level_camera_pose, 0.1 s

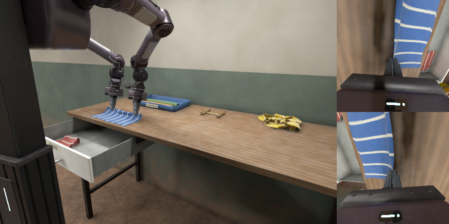R -181 317 1054, -13 97 -20, 54 24 81, 2. L -340 316 1164, -13 97 -19, -54 -23 -81, 2. Base. Camera 1202, 0 28 96, 100 0 0
R455579514487597480554524581002 L415579541487597481446477419002 B500500500

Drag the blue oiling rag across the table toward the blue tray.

R456581515487597481554523581000 L416581543486597481446476419000
